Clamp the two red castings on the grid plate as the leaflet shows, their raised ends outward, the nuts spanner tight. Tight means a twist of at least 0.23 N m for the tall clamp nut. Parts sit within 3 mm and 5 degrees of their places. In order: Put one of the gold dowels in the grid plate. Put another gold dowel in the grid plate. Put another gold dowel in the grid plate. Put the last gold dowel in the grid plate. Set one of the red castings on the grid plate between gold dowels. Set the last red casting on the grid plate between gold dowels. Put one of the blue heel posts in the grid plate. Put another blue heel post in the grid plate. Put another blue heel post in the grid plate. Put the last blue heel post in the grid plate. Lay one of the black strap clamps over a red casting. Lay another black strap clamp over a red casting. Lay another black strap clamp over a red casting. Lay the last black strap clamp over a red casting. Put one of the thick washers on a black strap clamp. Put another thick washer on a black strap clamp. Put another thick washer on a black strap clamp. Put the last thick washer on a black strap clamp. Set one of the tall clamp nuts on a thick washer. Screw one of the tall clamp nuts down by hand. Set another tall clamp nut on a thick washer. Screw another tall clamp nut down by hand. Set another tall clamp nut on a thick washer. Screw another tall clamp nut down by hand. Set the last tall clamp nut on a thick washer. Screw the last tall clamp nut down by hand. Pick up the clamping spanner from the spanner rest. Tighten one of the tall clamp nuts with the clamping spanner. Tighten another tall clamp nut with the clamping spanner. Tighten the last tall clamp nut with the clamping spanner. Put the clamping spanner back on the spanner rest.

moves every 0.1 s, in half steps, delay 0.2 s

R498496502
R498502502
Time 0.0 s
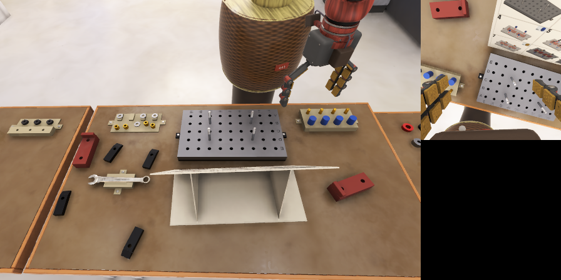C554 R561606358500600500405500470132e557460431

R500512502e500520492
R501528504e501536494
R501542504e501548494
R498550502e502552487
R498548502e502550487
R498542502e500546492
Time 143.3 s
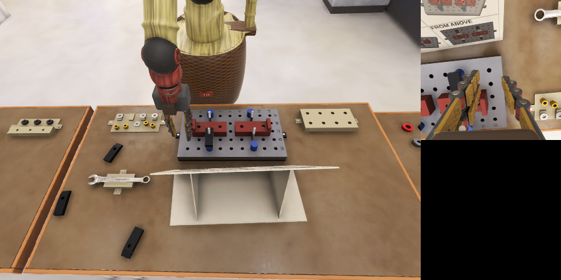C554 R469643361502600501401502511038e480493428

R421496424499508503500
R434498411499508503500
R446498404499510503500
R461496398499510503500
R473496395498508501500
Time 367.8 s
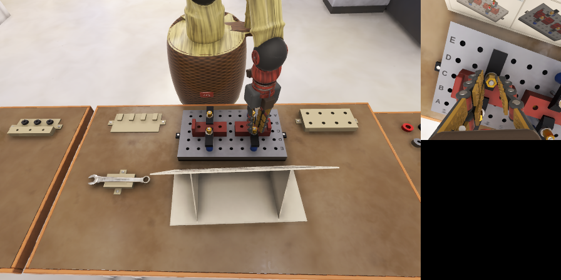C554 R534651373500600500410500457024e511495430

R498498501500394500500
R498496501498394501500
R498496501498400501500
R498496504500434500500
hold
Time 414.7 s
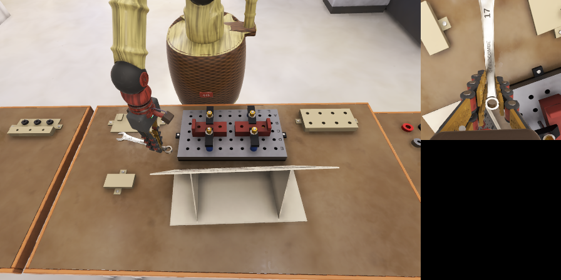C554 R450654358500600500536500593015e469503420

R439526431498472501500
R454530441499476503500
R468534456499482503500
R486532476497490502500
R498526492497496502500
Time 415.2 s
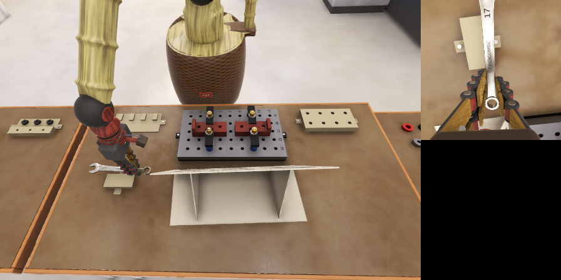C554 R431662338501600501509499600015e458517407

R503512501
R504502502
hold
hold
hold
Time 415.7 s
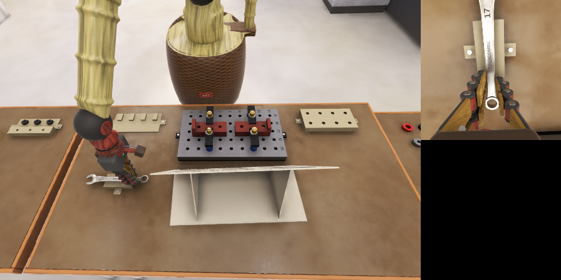C554 R429668335500600500504500600015e457522403

hold
R504496502
R505496504
hold
R504494502
hold
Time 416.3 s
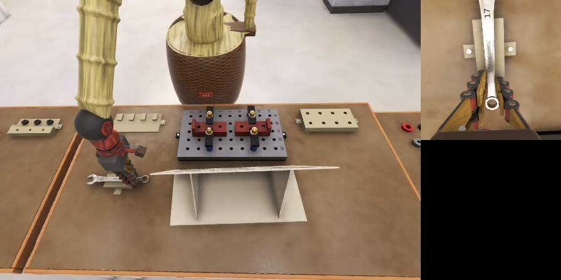C554 R429669335500600500505500600015e457522403

hold
R501500502
R501504502
R502506503
R504502502
R503498501
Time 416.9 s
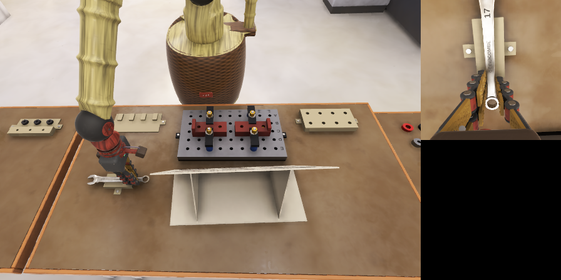C554 R429670335500600500505500600015e457523403

R503496501
hold
hold
R501498502500500500512
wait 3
R502496503
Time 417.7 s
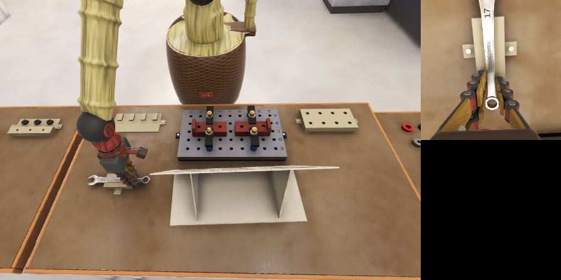C554 R429670335500600500505500600016e457523402

hold
R502486503
R502462503
R504432507500500500533
R508410518
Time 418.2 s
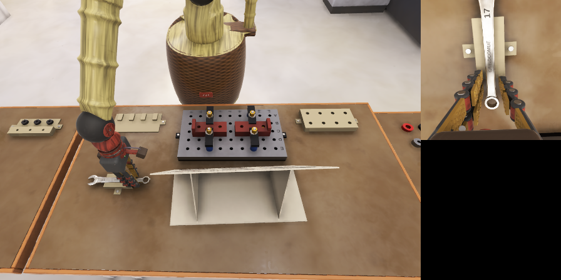C554 R429670335500600500505500600027e457523403

R516402535
R522406554
R529416569
R533428576
R532440574
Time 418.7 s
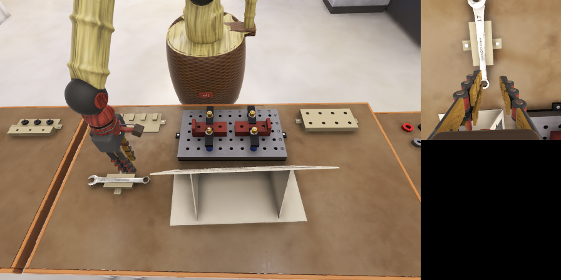C554 R432650341500600500504500600033e461507414

R528450564
R520460551
R515470538
R510482524
R506490510
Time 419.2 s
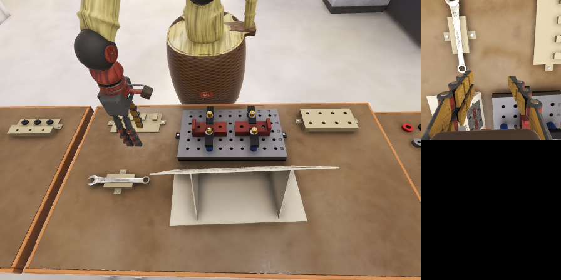C554 R438635358500600499505501600060e468493430

hold
hold
hold
hold
hold
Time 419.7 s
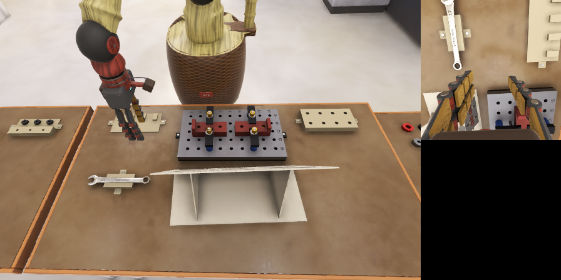C554 R440633361500600500504500600060e469492433

hold
hold
hold
hold
hold
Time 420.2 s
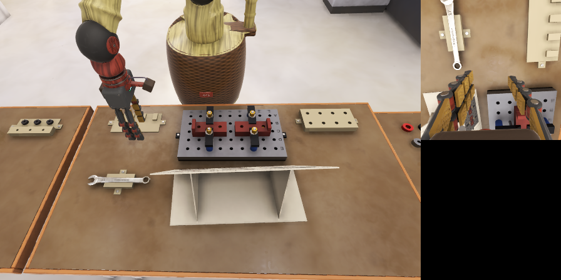C554 R439633361500600500504500600060e469492433

hold
hold
hold
hold
hold
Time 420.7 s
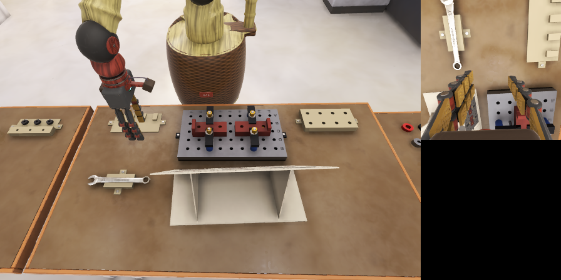C554 R439633361500600500504500600060e469492433

done
